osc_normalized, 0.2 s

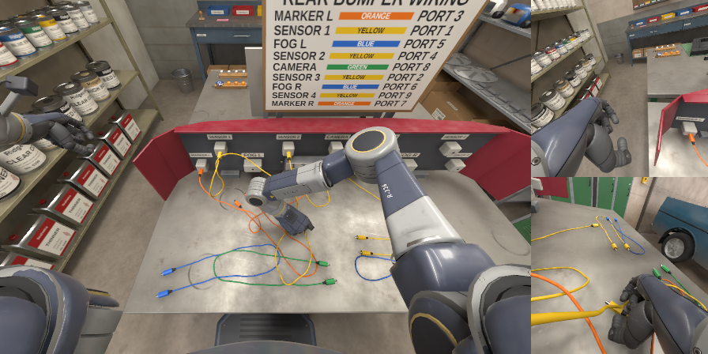R 400 -125 799, 28 -24 -93, -65 -76 0, 14, tips 17 27 106, 17 67 107, 7 44 74, -10 40 66, -21 39 59. L 473 447 1103, 19 -33 -93, -87 -50 0, 15, tips 18 -26 106, 17 -69 107, 6 -44 74, -10 -41 66, -22 -40 59. Base. Head 0 52. Camera 109 2 1437, 61 0 -79, 0 -100 0

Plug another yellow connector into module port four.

[0.000, 0.000, 0.000, 0.000, 0.000, 0.000, 0.83, 0.000, 0.000, 0.000, -0.005, -0.007, 0.000, 0.000, 0.000, 0.000, 0.000, 0.000, 0.000, 0.000, 0.000, 0.000, 0.000, 0.000, 0.000, 0.000, 0.000, 0.000, 0.68, 0.000, 0.000, 0.000, 0.000, 0.000, 0.000, 0.000, 0.000, 0.000, 0.000, 0.000, 0.000, 0.000, 0.000, 0.000, 0.000, 0.000, 0.000, 0.000, 0.000]
